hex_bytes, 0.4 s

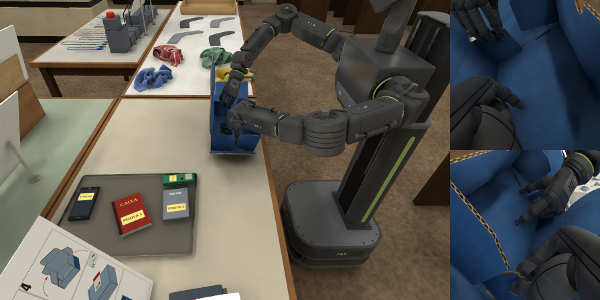R 15 584 975, -37 93 1, -9 -2 -100, 0, tips 13 33 104, 18 42 106, 4 43 104, -10 43 101, -23 35 89. L 35 629 807, -1 100 1, 34 1 -94, 53, tips 14 5 104, 13 -83 105, 5 -36 63, -8 -34 55, -18 -33 50. Base. Camera 642, 1 65 76, 100 -1 0

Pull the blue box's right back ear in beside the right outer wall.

812804832800800800FFF8008008008008008008008008008008008008017FD8028008008008008008008AB7FB7F180B800800800800800800800800800800800800800800800
